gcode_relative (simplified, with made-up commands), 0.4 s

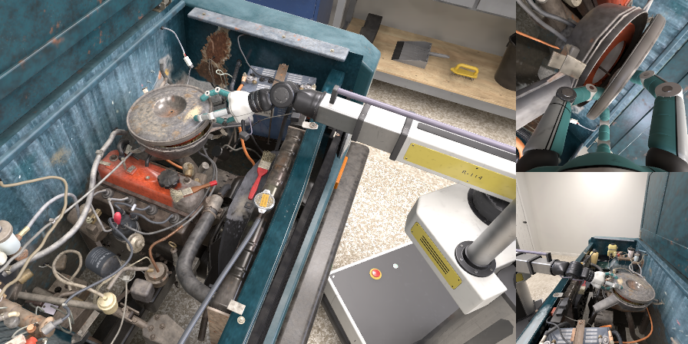R 614 600 914, 44 77 -47, 23 41 88, 53, tips 0 1 135, 42 29 147, -41 30 147. Camera -234 837 1718, 57 -28 -77, -38 -92 6

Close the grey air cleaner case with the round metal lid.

G91 G1 X-1.4 Y-2.2 Z-9.7 A-2.2 B1.3 C-0.1 S53.3
